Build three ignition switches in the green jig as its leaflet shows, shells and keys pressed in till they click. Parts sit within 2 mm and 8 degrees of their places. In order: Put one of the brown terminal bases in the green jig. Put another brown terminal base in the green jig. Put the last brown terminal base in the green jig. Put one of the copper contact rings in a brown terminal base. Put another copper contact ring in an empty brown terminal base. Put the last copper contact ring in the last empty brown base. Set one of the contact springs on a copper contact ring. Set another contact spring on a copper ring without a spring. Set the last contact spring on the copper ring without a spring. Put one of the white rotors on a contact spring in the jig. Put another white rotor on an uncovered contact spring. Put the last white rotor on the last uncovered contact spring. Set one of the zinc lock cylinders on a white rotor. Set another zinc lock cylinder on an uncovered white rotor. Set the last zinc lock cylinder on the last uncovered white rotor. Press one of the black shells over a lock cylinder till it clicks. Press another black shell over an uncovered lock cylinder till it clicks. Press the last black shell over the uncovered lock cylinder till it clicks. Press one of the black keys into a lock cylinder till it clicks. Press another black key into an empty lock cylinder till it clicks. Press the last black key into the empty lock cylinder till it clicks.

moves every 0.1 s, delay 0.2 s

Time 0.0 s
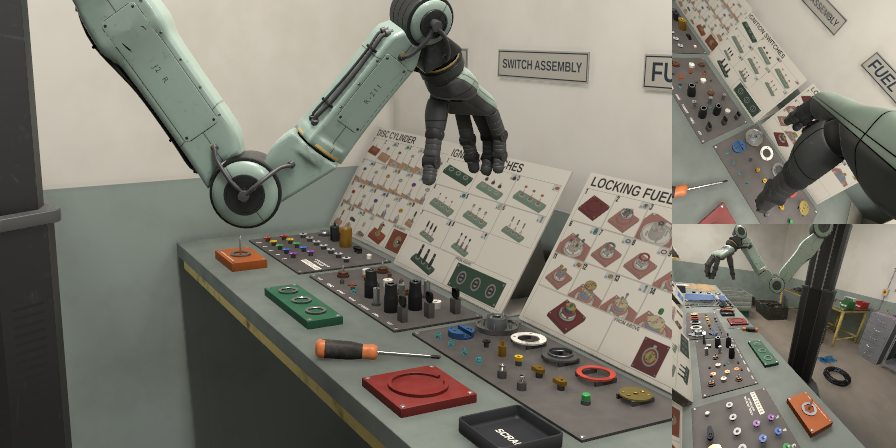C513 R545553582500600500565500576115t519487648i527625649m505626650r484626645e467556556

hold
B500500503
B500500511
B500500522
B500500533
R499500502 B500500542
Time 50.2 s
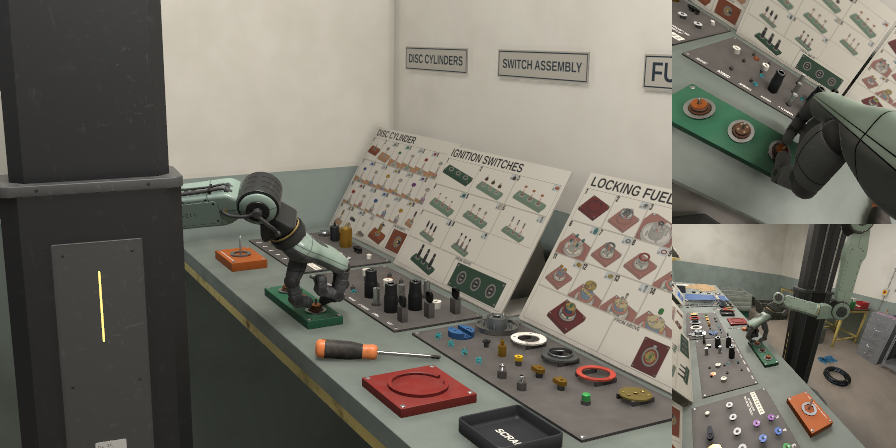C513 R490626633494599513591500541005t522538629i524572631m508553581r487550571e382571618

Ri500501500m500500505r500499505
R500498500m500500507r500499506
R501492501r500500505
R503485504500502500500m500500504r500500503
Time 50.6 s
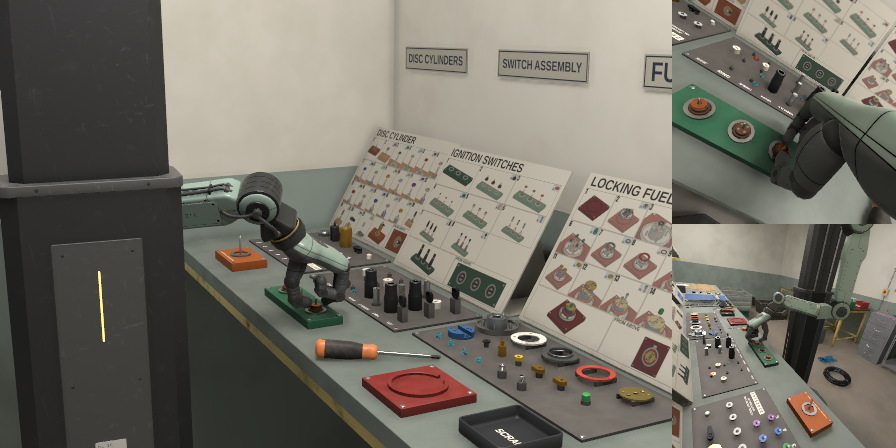C513 R490626633494599513591500541008t522537629i523576631m508552584r487549575e382571618

R511479517500506500500r500500502
R519478531500509500500
R524483540500511500500
R527490543500513500500
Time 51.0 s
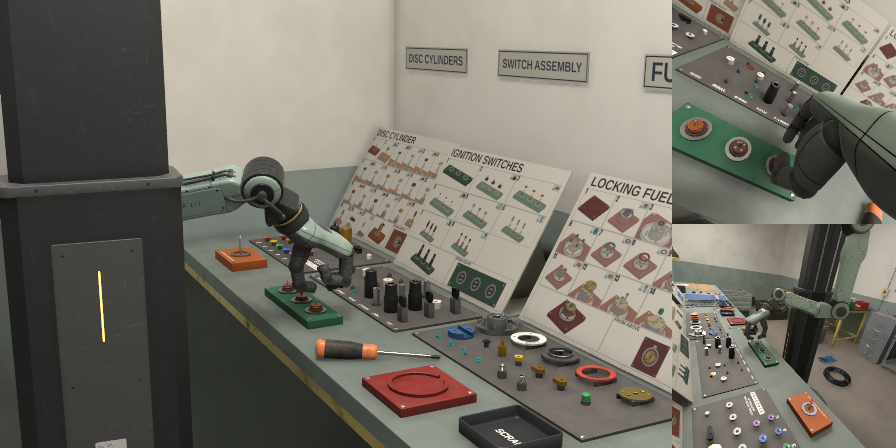C513 R492620636495599513593500537008t522537629i524576631m508552589r487549579e383571618

R528495544500513499500
R527497544501513499500
R527498544501513500500
R527500544500513500500
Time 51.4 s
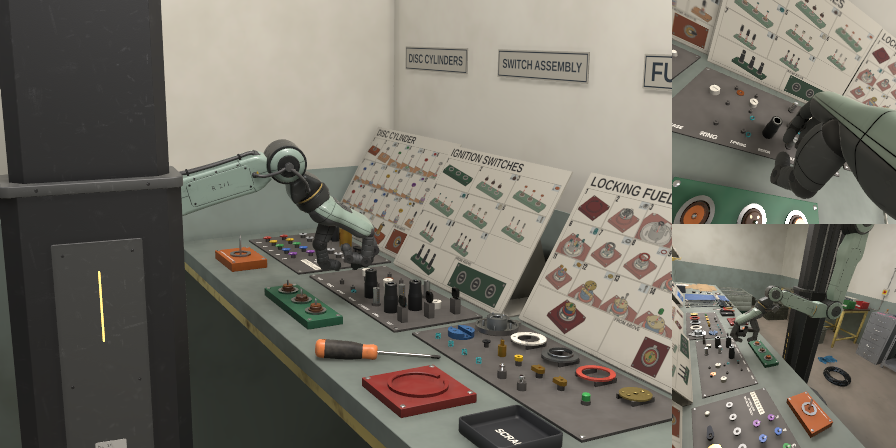C513 R505615657498599513599500517008t522537629i524576631m508552589r487549579e393571618

R527502544500513499500
R527504543501513499500
R526506543501513499500
R524510541500512500500
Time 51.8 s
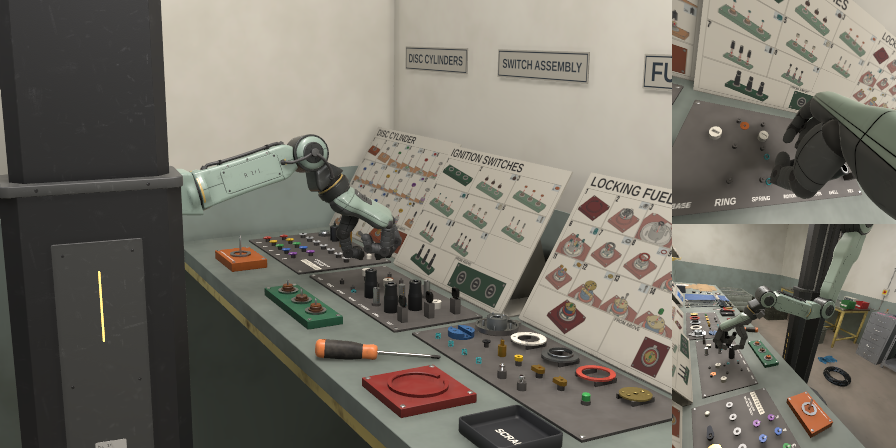C513 R515615675500599513600500499008t522537629i524576631m508552589r487549579e408569626

R518516529500509500500
R511519516500505499500
R504512506
hold
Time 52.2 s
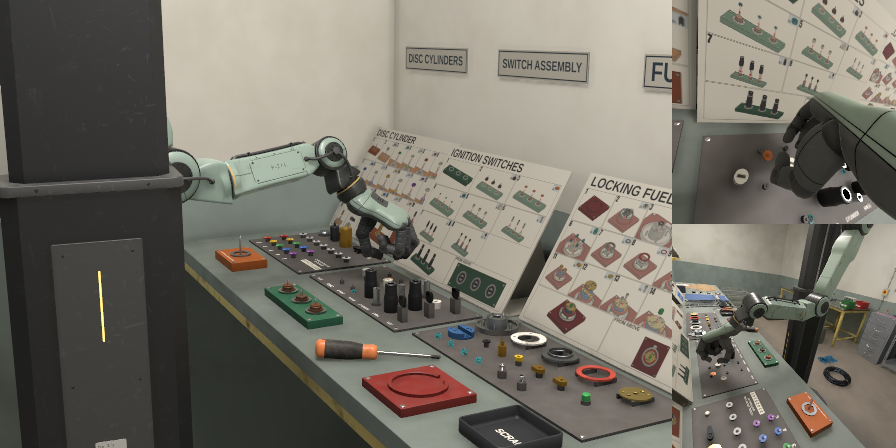C513 R526619692502599513598501481008t522537629i524576631m508552589r487549579e422564638

R499500499
R500501499500501500500
hold
R500500500
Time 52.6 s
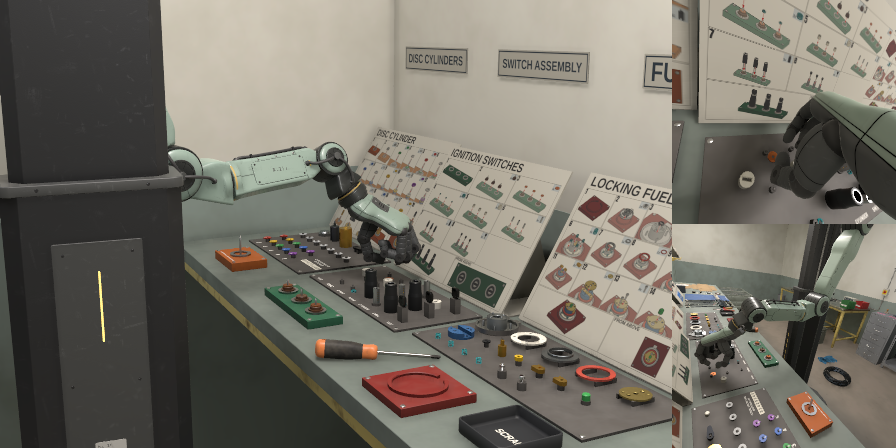C513 R527623693503599513598500480008t522537629i524576631m508552589r487549579e423563639

R499502500
R500510502
R501518504
R501518504
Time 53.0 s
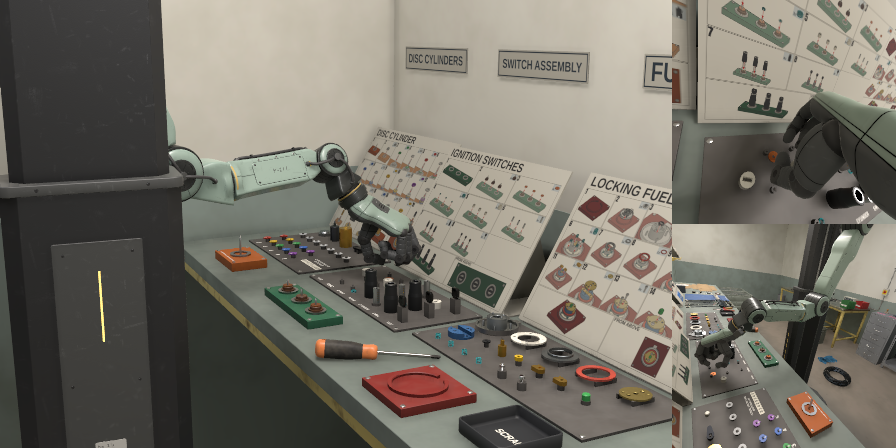C513 R527624693503599513598500479008t522537629i524576631m508552589r487549579e423563639

R500514502
R499509500
R499505499
hold
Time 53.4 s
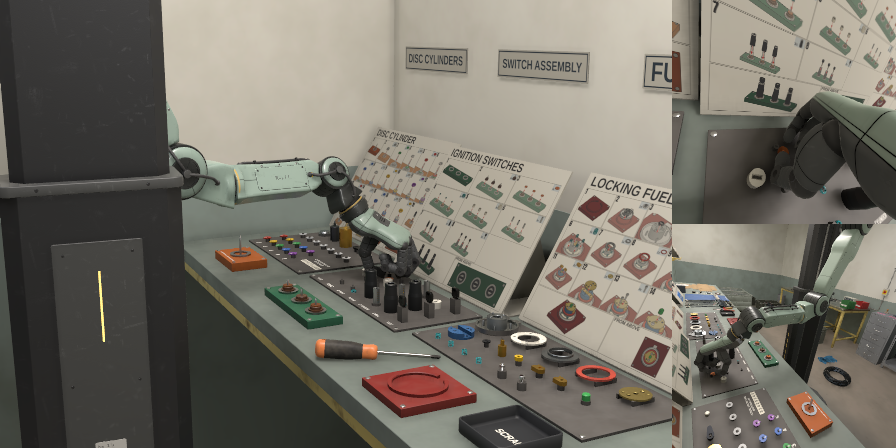C513 R527631695503599513598500479008t522537629i524576631m508552589r487549579e425562641

hold
Rt500502500i500496500
R500501500t500504500i500495500
hold
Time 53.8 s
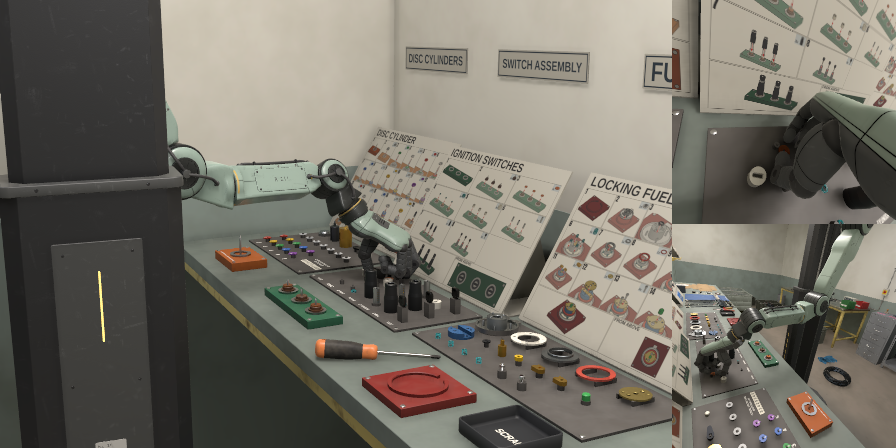C513 R527631695503599513598500479007t522537629i524575631m508552589r487549579e425562641

Rt500503500i501495500
Rt500498500i500499500
Rt501501498i501497498m500500499r500500499
Rt501504498i501495497m500500496r500500496
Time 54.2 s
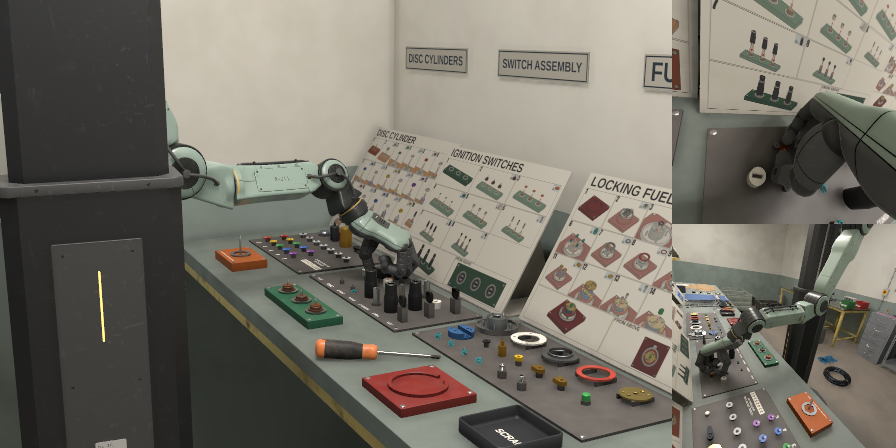C513 R527631695503599513598500479003t522540629i524571631m508552589r487549579e425562641

Rt501505498
Rt500506498i500494498m500500496r500500496
Ri501494498m500500496r500500497
Rm500500496r500500497
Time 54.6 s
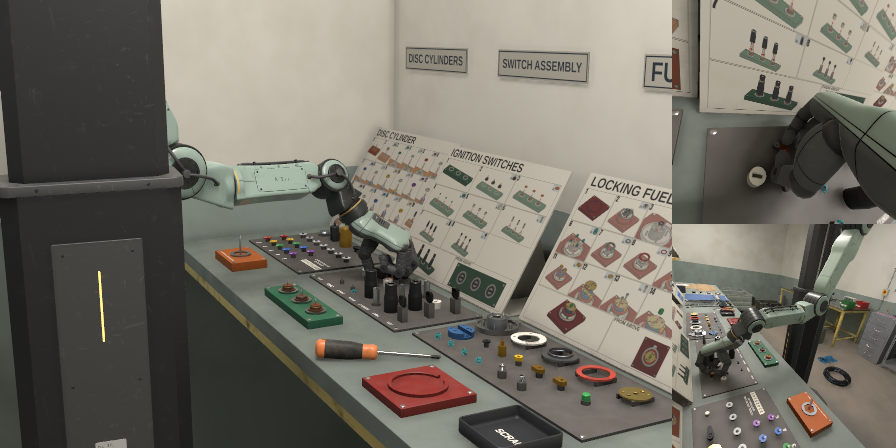C513 R527631695503599513598500479003t523539628i524571630m508552586r487549576e425562641

Rm500500496r500501497
R500499500
R500495500m500500496r500501497
R498489499500499500500
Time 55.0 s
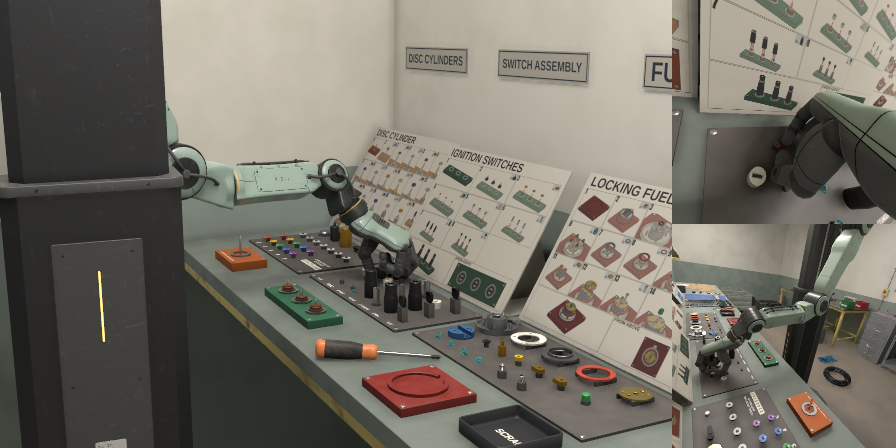C513 R527631695503599513598500479003t522539628i525570631m508553581r487549572e425562641

R495482496500498500500i501494497m500501497r500501497
R488480487500495500500
R479481478500491500500
R471485470500488500500m500501499r500501499
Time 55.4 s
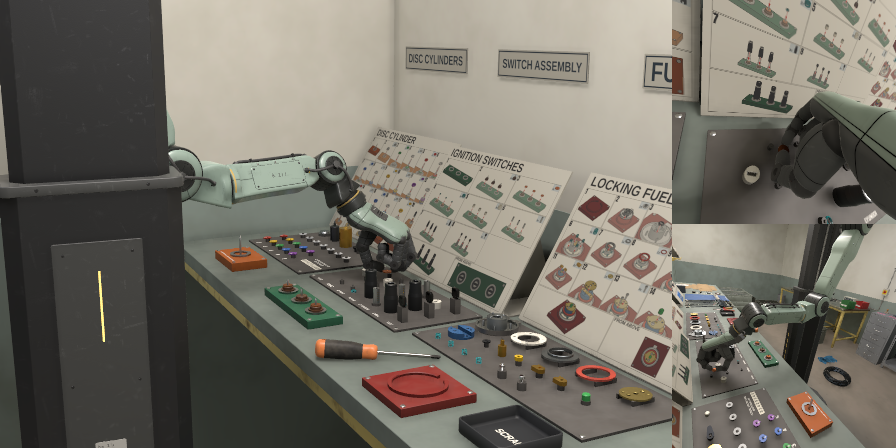C513 R526627694503599513598500480003t522539629i525570631m508553577r487550569e423563639

R467489466500487500500
R465494464500486501500
R465498464500485501500
R464499464500485500500
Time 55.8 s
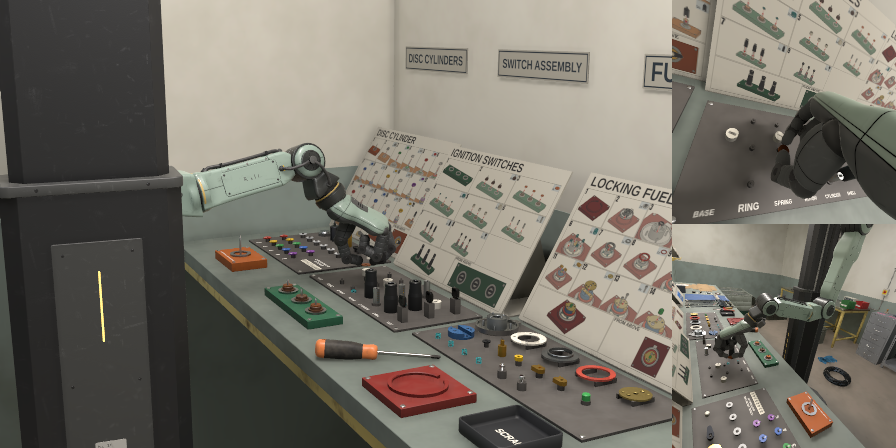C513 R512620680501599513600499499004t522539629i525570631m508554576r487551567e409569628

R464500463500486500500
R464501463500486501500
R464502464500485501500
R467503467500486500500
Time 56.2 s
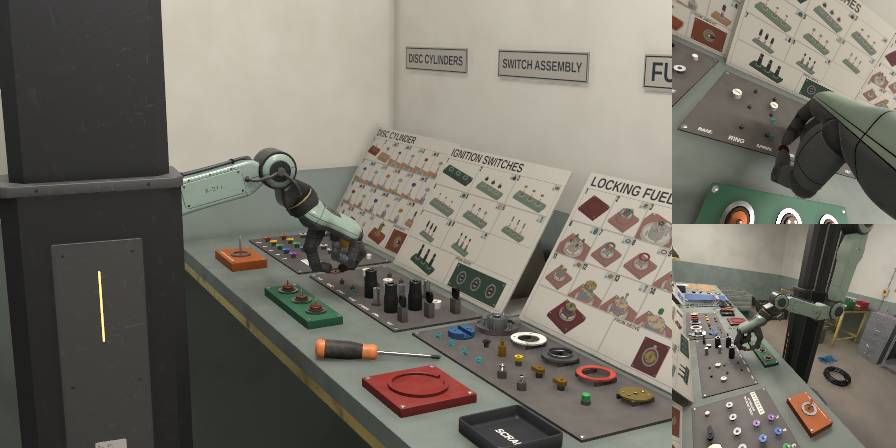C513 R497619664498599513598499522004t522539629i525570631m508554576r487551567e391571617

R474505473500489500500
R482505481500493501500
R492503491499497501500
hold
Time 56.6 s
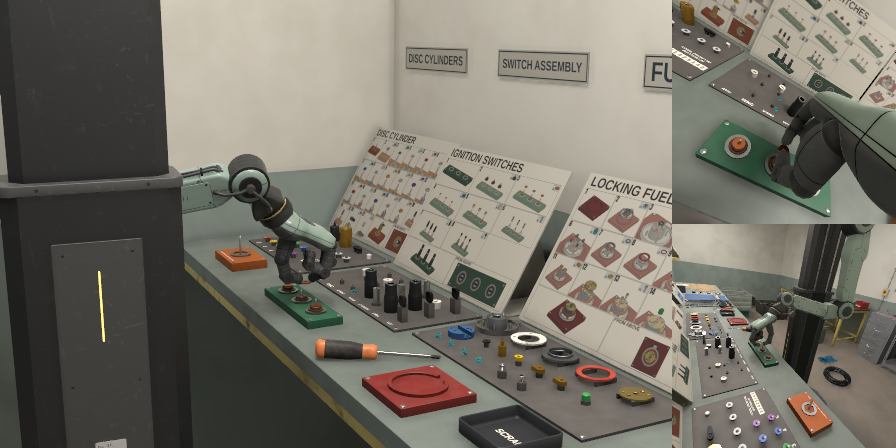C513 R484620650496599513592499539004t522539629i525570631m508554576r487551567e376570615

hold
hold
R500502500
R500504500
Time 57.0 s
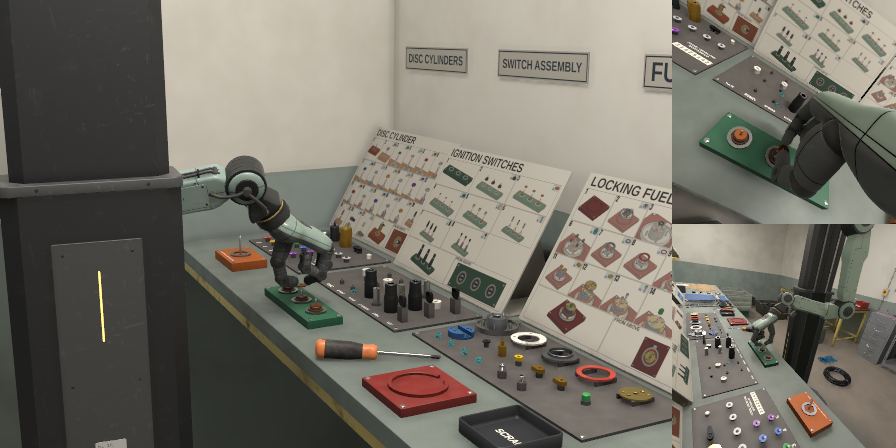C513 R482621649495599512591500541004t522539629i525570631m508554576r487551567e374570615

R500504500
R500504500
R500504500
R500505500
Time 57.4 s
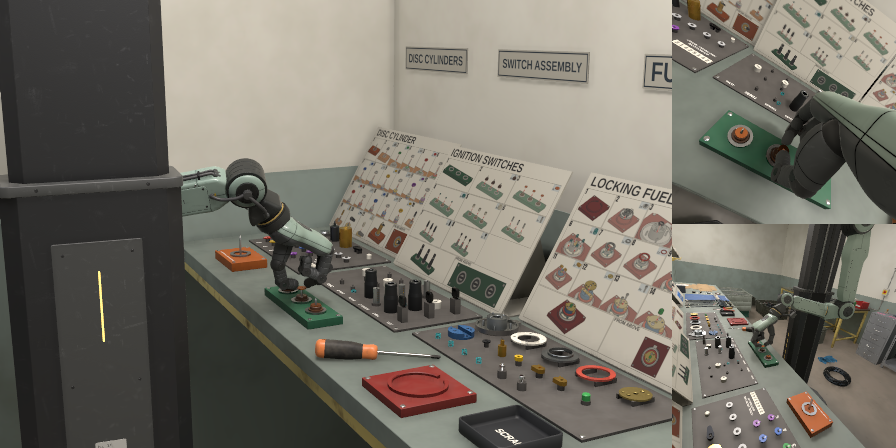C513 R482622649495599512591500541004t522539629i525570631m508554576r487551567e374570615

R500506500
R500507500
hold
R500501500
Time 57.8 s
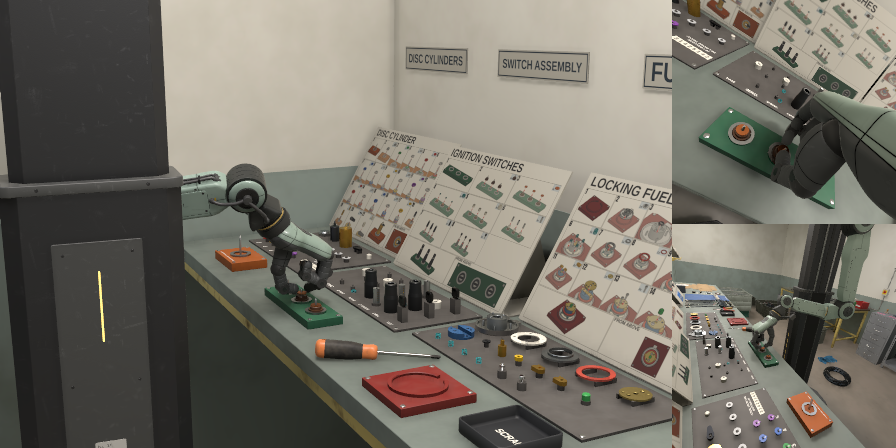C513 R482624649495599512591500541004t522539629i525570631m508554576r487551567e374570615

hold
hold
Rt501505498i501496497
Rt500502499i500498499
Rt500499500i500501500
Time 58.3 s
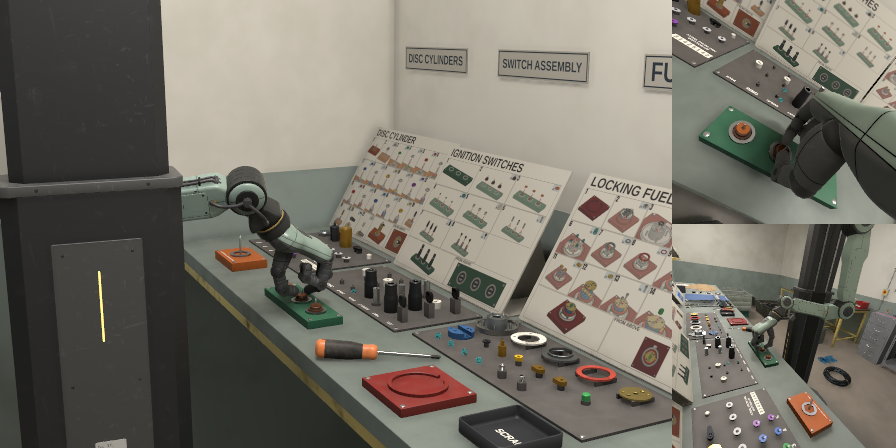C513 R482626649495599512591500541004t522539629i525570631m508554576r487551567e374570615

hold
Rt500498500i500501500
Rt500498500i500502500
Rt500497500i500503500
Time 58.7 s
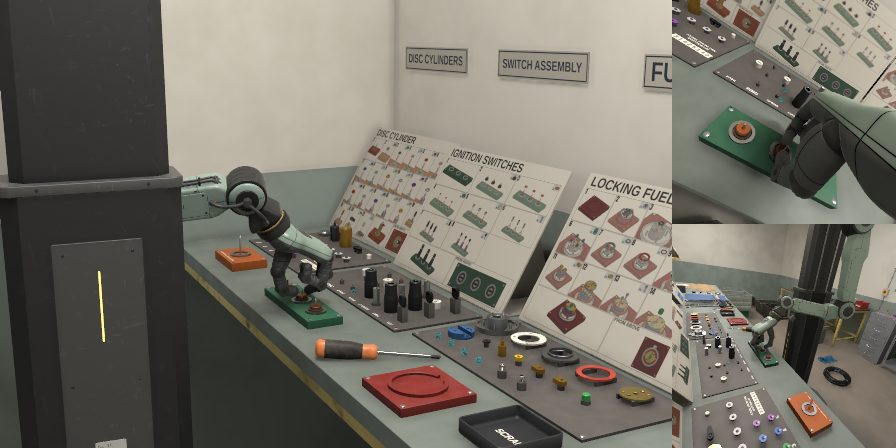C513 R482626649495599512591500541005t522539628i525571631m508554576r487551567e374570615

Rt500499500i499504500m500499506r500498505
R500499500m500498509r500497508
R500492500t500501500m500498509r500498509
R500484500m500500507r500499507
R500478500m500500505
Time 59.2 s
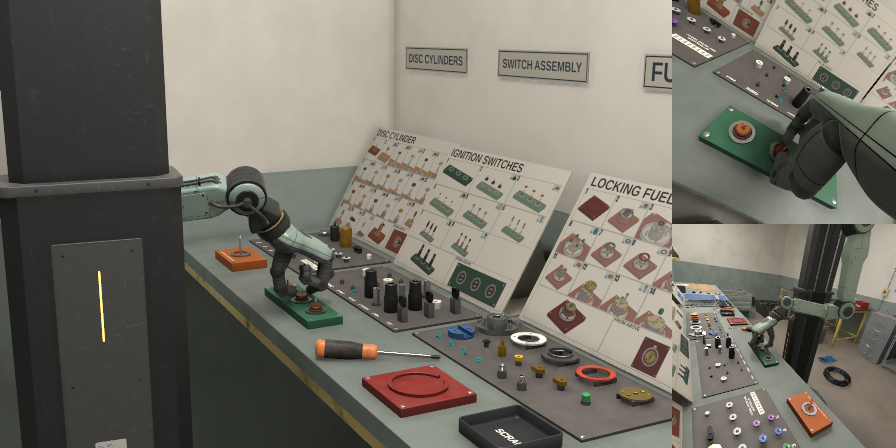C513 R482625649495599512591500541008t522537628i524575631m508553581r487549572e374570615

R500477500r500500502
R500485500r500500501
Rr500500501
hold
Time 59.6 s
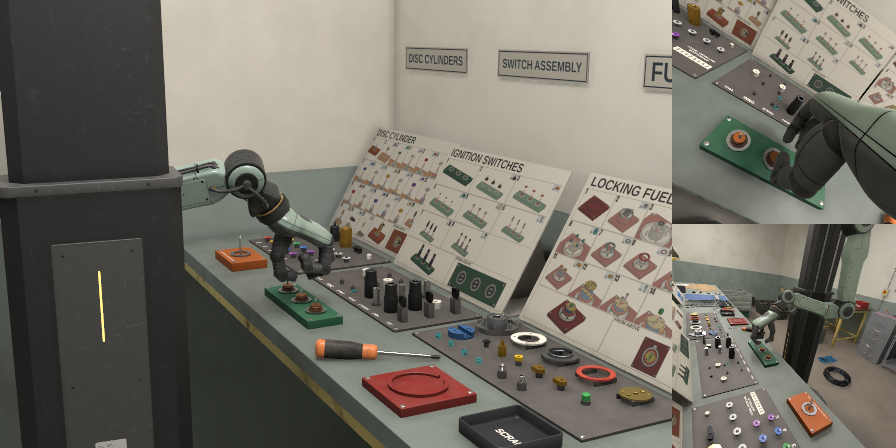C513 R482618649495599512591499541008t522537628i524576631m508552588r487548579e374570615

hold
hold
Rt515507503i500506503m499500506r500500502
Rt542526500i498542511m498513538r500499519
Rt554547487i503575501m496564561r496530556
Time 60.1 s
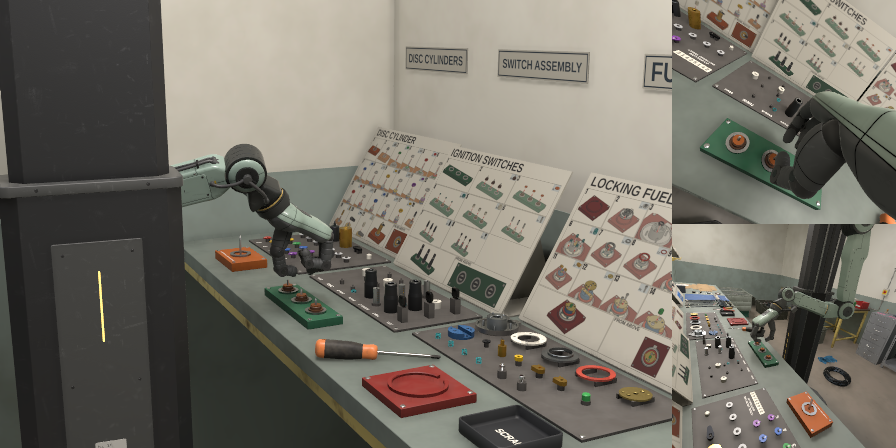C513 R482616649495599512591500541008t523537628i524576631m508552589r487548580e375570616

Rt542561469i509578485m498617535r492592555
Rt510563460i510549479m500616493r492617520
Rt493544468i508519487r495590485
Rt485523484i504509492m501513490
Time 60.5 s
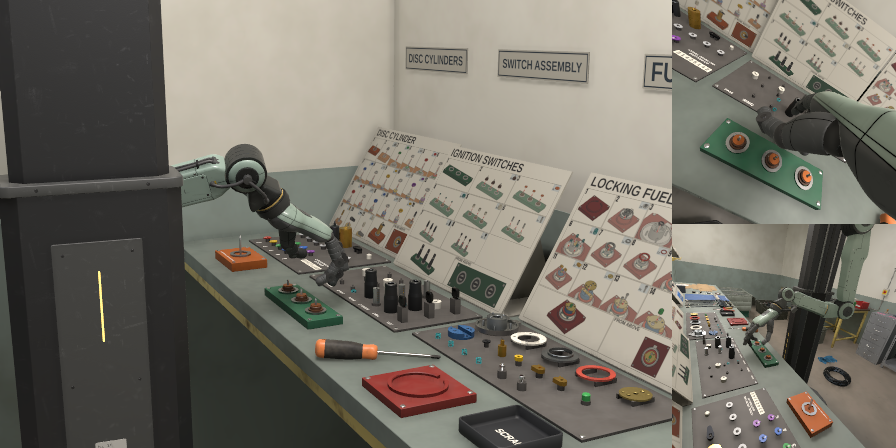C513 R482616649495599512591500541038t583591612i528656630m505640650r481605645e375570615

Rt491503501i503501500m500490508r499512490
Rt493491513i503491508m500440526r501476515
Rt488481520i503474520m500388498r506409515
Rt478476519i502470521m501389449r509379471
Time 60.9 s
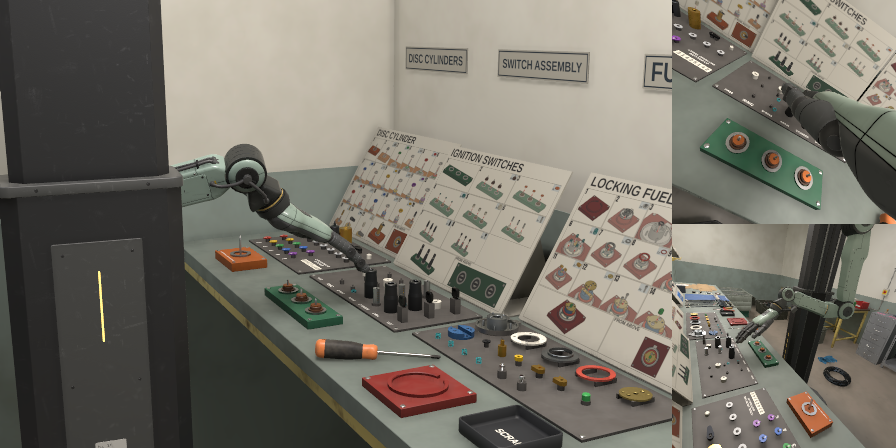C513 R482616649495599512591500541027t570622590i534667621m506670634r477669622e375570616

Rt475480513i501477514m502432431r507411430
Rt485487507i500487507
Rt492497500i500494502m500498485
Rt499497501i500497501m500500492r500501493
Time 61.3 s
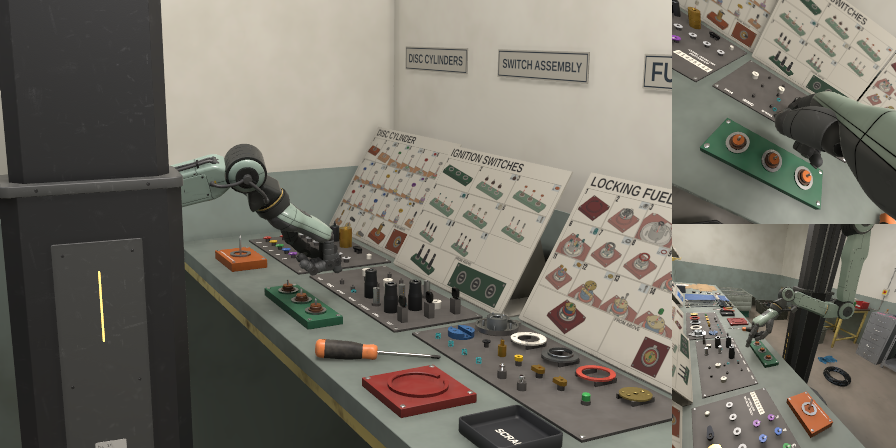C513 R482616649495599512591500541000t545597613i537636644m507548590r486544586e375570616

R501499500m500501494
R503493501499502500500t500498500
R507487501497505501500
R513487502493508502500
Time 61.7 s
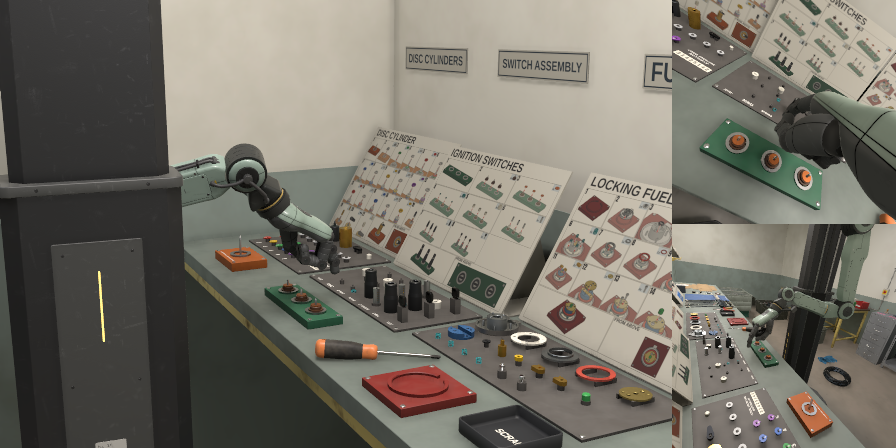C513 R483615649495599512592500540000t542593614i537632645m507548578r486545571e375570616

R519491502490511503500
R522494503489513504500
R522496503490513505500
R522498503490512505500
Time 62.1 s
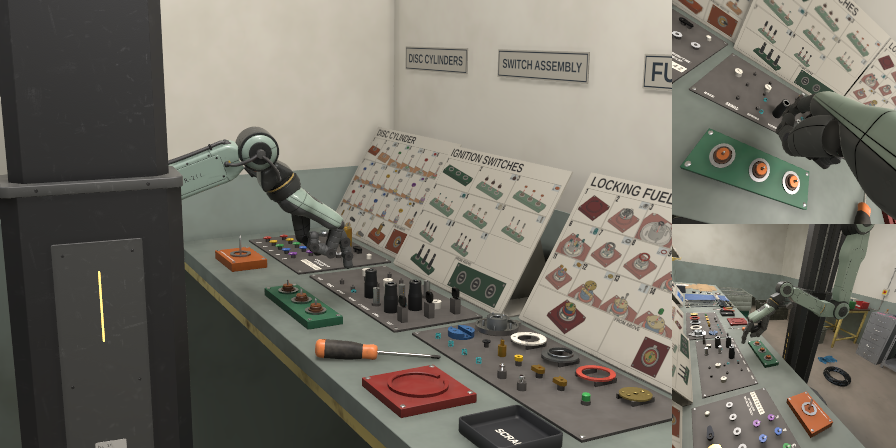C513 R488611649493600503596506529000t541593613i537632645m507548577r486545571e382571615

R521499502490512505500
R521499502490512506500
R522500502491512506500
R523500502491511506500
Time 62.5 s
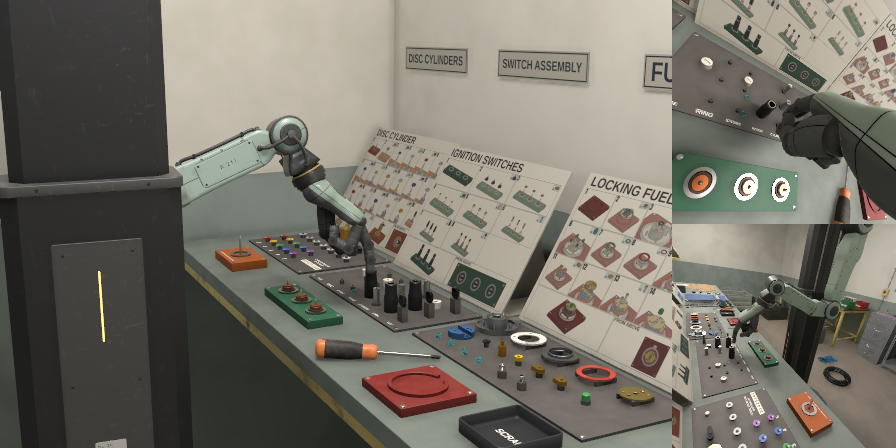C513 R498610650483598489598517505000t541593613i537632645m507548577r486545571e399571620

R522501502491511507500
R522501502492511508500
R521502502493510508500
R518503501495508506500
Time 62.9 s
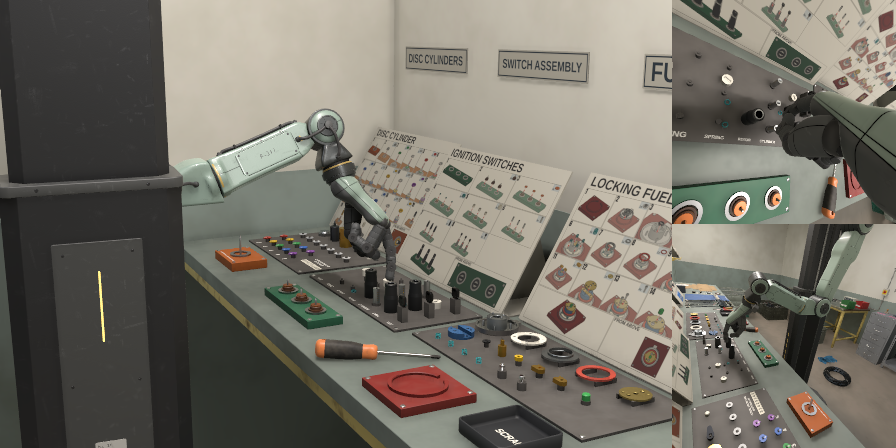C513 R507610650470593480595527485000t541593613i537632645m507548577r486545571e416567628

R513504500496506504500
R507502500498504502500
hold
hold
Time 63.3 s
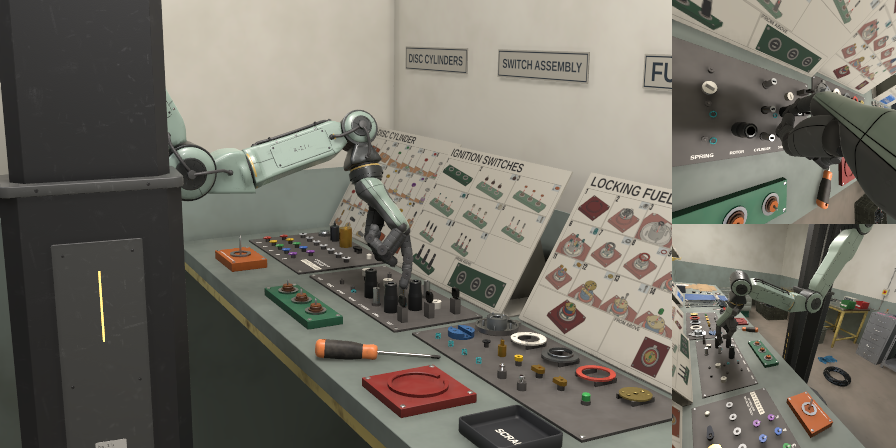C513 R514612651459588477589534471000t541593613i537632645m507548577r486545571e431562634

hold
R499509500
R499518500
R499517500
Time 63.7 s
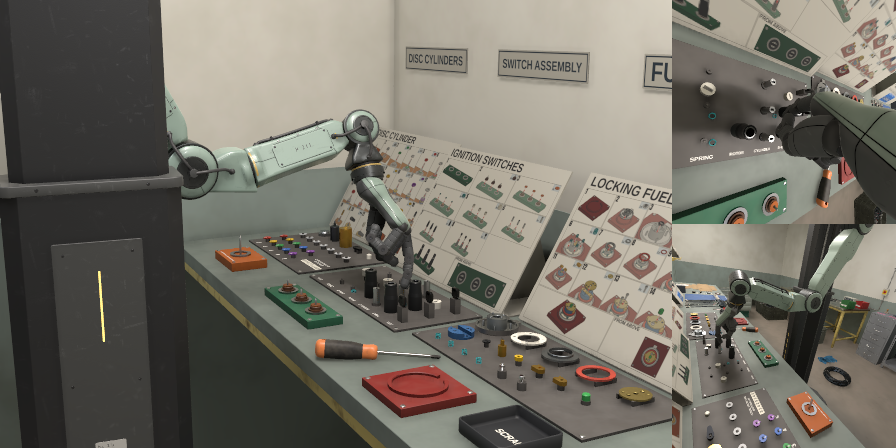C513 R514612651459588478589534471000t541593613i537632645m507548577r486545571e432561635

R500511500
R500507500
R500505500
R504502502
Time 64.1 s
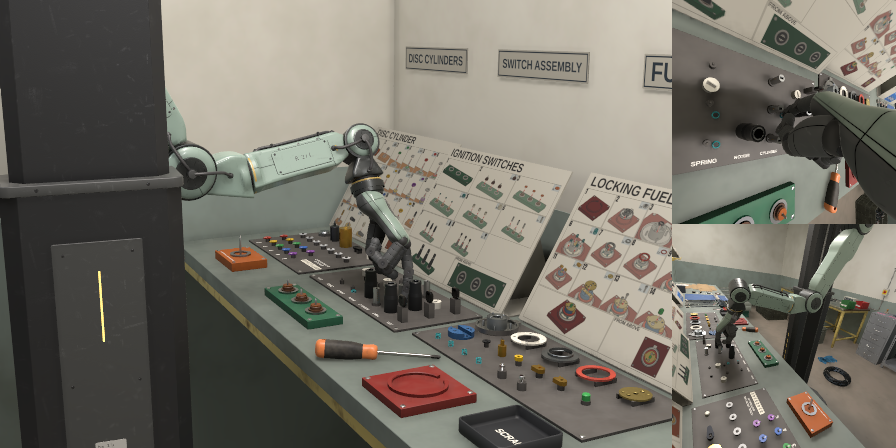C513 R514618651459588477589534471000t541593613i537632645m507548577r486545571e431561635

R508501504
R511501505
R511501505
R510501505i501502500
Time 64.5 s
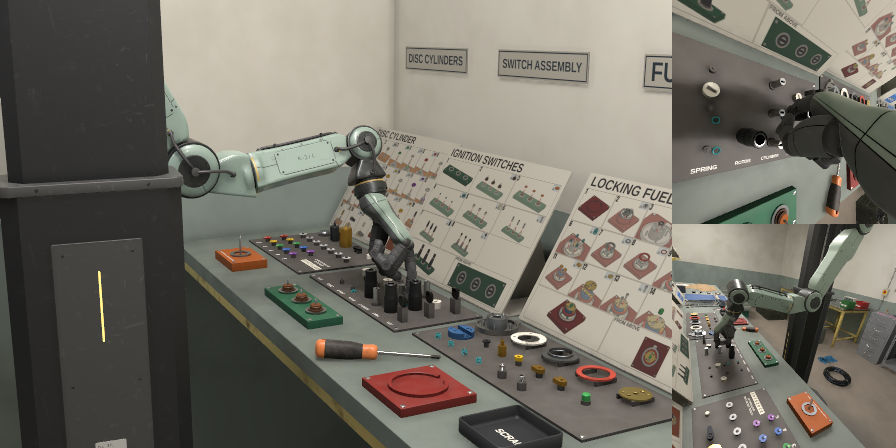C513 R516619652459589478589534471000t541593613i536631645m507548577r486545571e432561635

R510500505i502502499
R510500505i502502499
R510500505i501500500
R506499503i499500500
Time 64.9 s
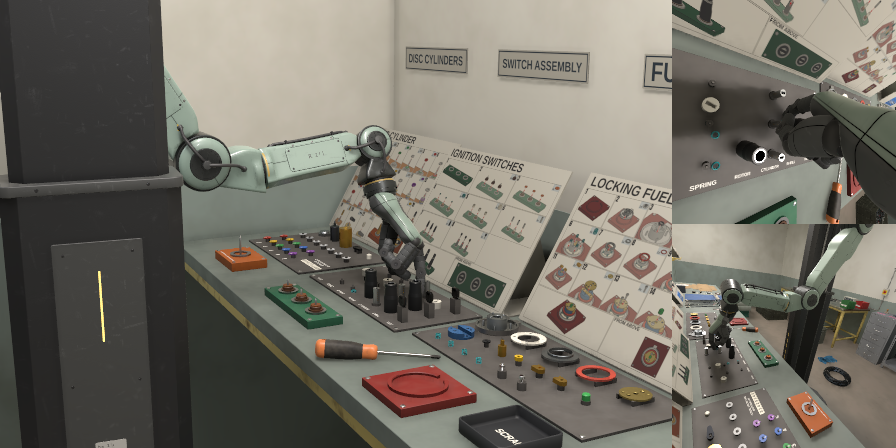C513 R521619654459588477589534471000t541593613i537632645m507548577r486545571e437558637

R502499501
R500496500
R500492500
R500487500
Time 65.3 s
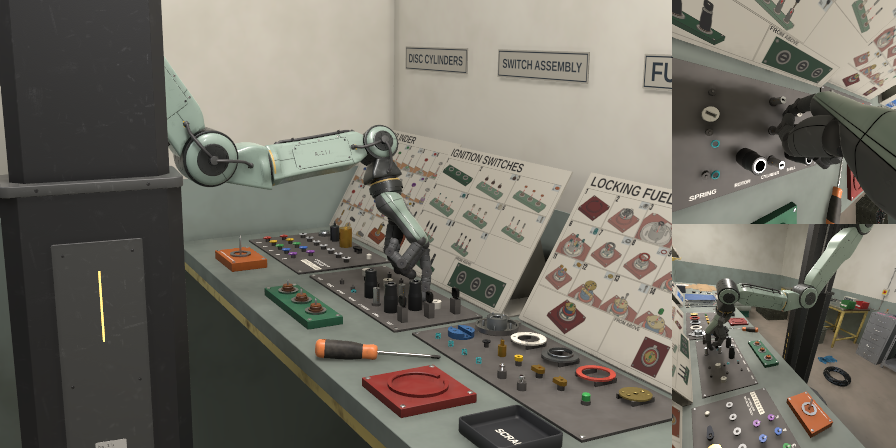C513 R523619655459588477589534471000t541593613i537632645m507548577r486545571e440556639

R500484500
R500488500
hold
hold
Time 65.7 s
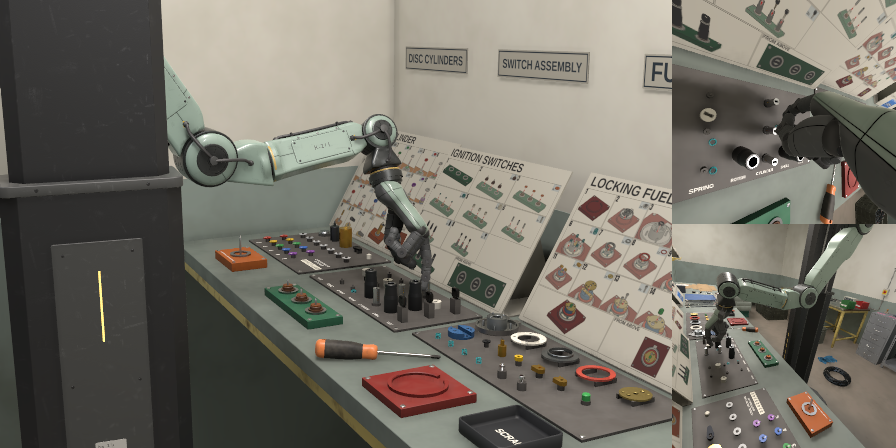C513 R523613655459589478590534471000t541593613i537632645m507548577r486545571e440556639

hold
R496493501500498499500
R492486501501495497500
R485487502503492495500
R479491503505489493500
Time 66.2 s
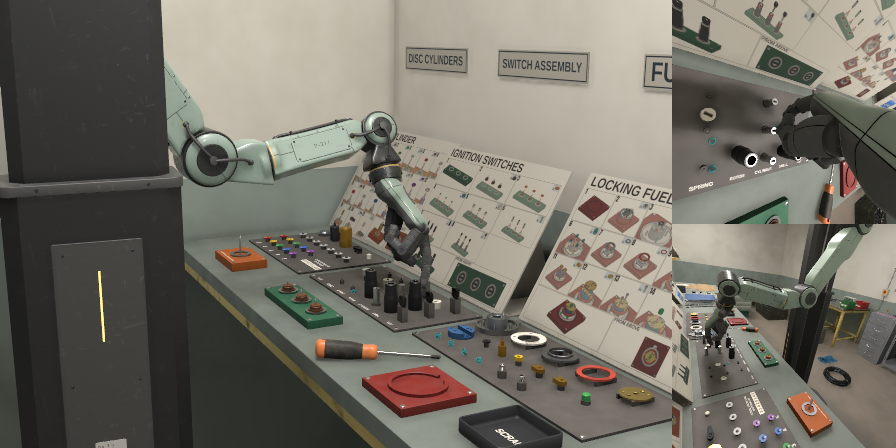C513 R523613655459589477590534471000t541593613i537632645m507548577r486545571e439557638

R476494503505487493500
R476497502506486493500
R477499502506486493500
R477500502507486494500
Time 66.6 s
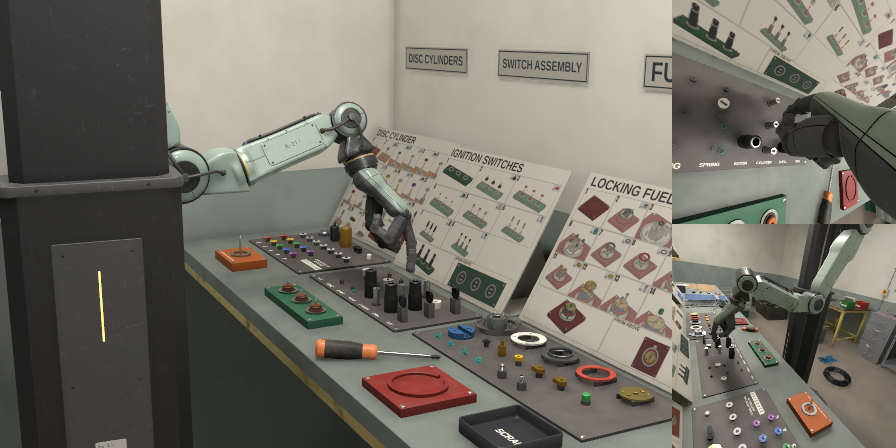C513 R515607657473594477596525489000t541593613i537632645m507548577r486545571e426564633

R477501502508486494500
R478502502508486495500
R478504502508486495500
R478506502508486495500
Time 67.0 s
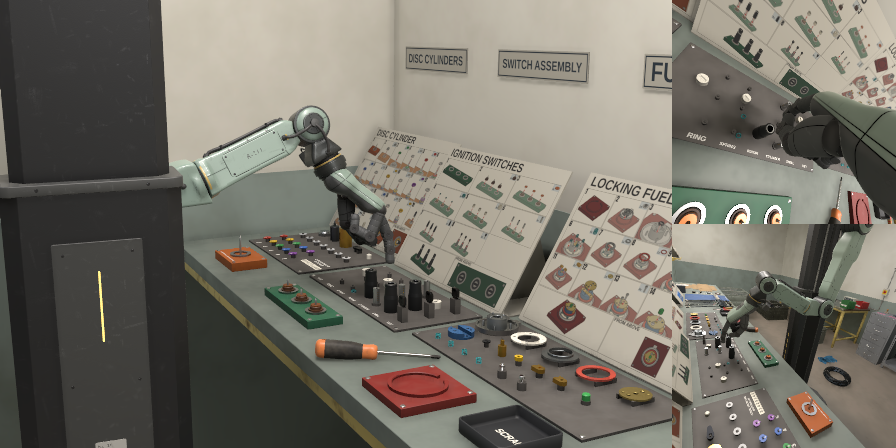C513 R506607658487598483598515512000t541593613i537632645m507548577r486545571e409569625

R478512501509486496500
R479517501509486497500
R485523501506491498500
R493526500504496499500
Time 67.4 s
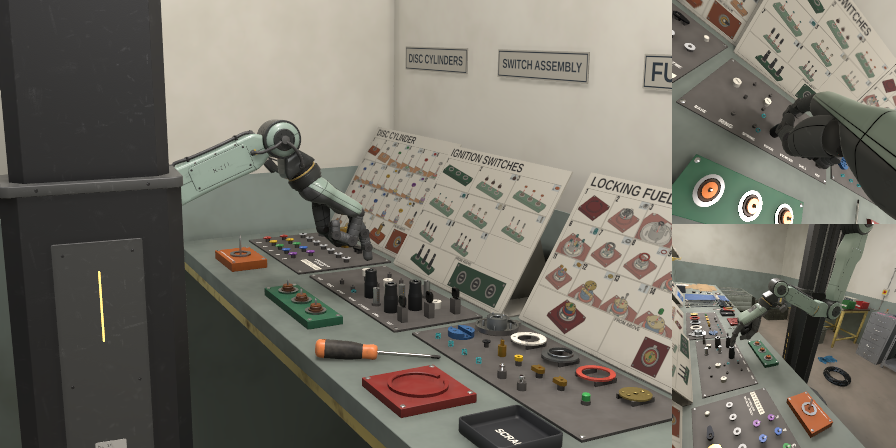C513 R497610659497600494594505535000t541593613i537632645m507548577r486545571e393571618

R498517500502498499500
hold
R499500500
R499500500
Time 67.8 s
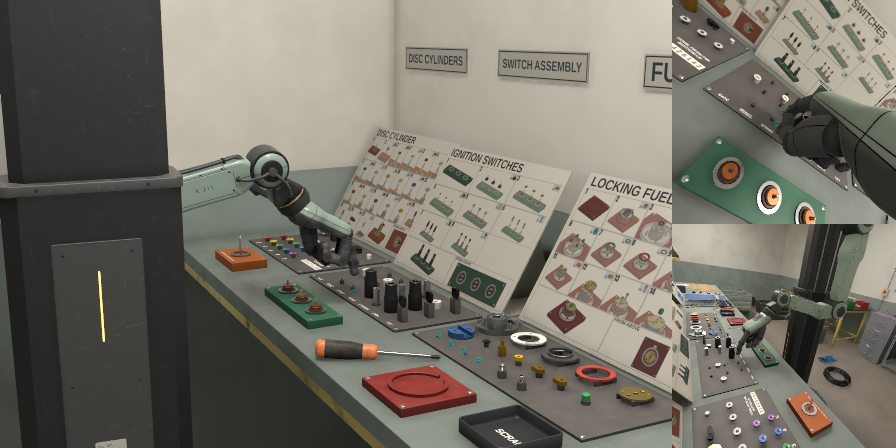C513 R493619660500600500590500544000t541593613i537632645m507548577r486545571e386571616

R500502500
R500509500
R500517500
R500516500
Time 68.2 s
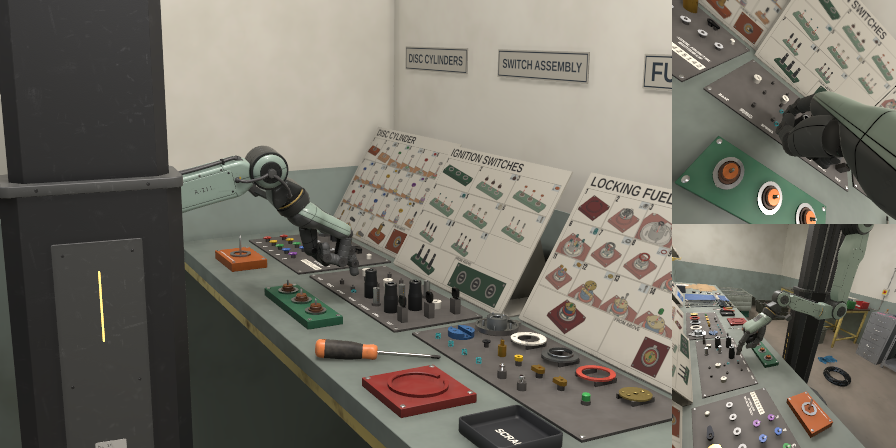C513 R493619660500600500590500544000t541593613i537632645m507548577r486545571e386571616

R500511500
R500507500
R499505500
R497502499
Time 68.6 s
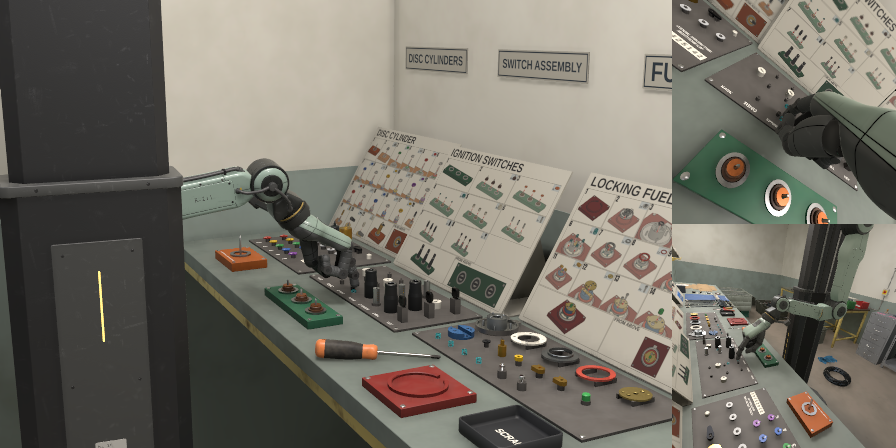C513 R493626660500600500590500544000t541593613i537632645m507548577r486545571e386571616

R494501499
R492500499i500499501
R492500499
R492500499i501498501
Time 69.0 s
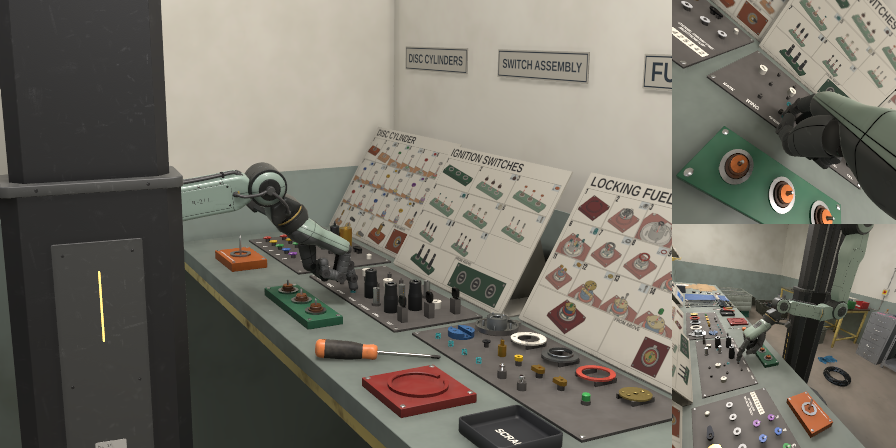C513 R492627659501600500590499544000t541593613i537633645m507548577r486545571e384571615

R493501499
R496501499
R498500500
R500497500
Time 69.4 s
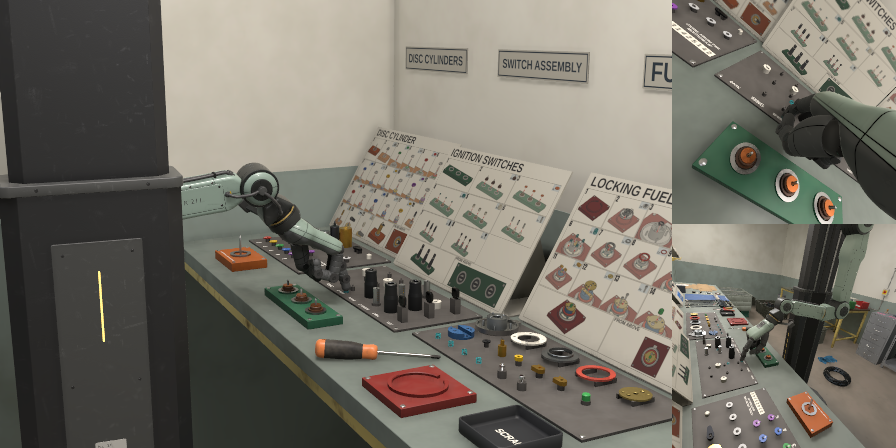C513 R488627659501600500590499544000t541593613i537632645m507548577r486545571e381570614

R500493500i500498500
R500487500i499499500
R500483500i499501500
R501488500
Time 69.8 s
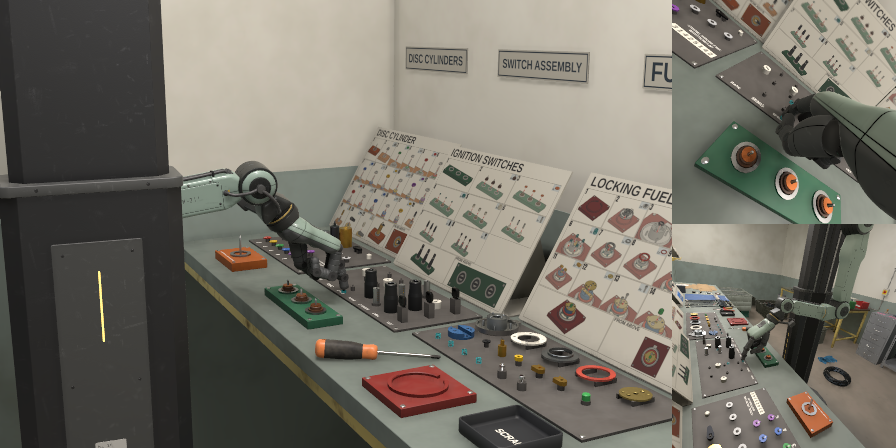C513 R488625659501600500590499544000t541593613i538631646m507548577r486545571e381570614

hold
R500500500
hold
R500498500
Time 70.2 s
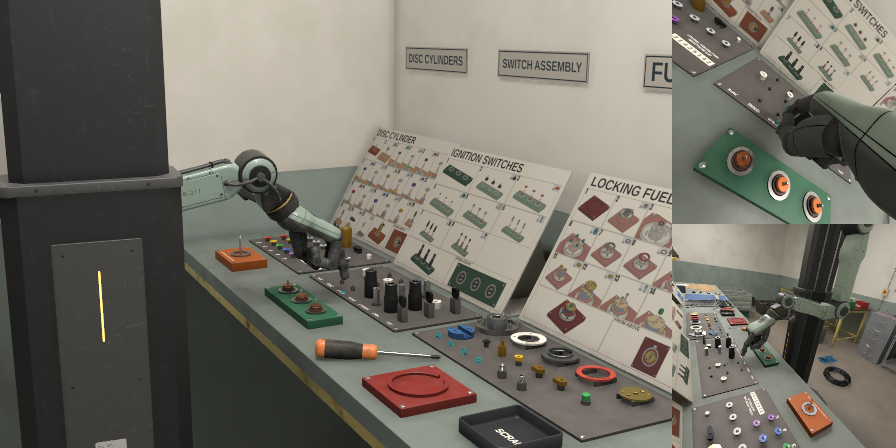C513 R488621659501600500590499544000t541593613i537632645m507548577r486545571e381570614

R500489500
R502480501500502500500
R507474502499508501500
R511474502498514501500
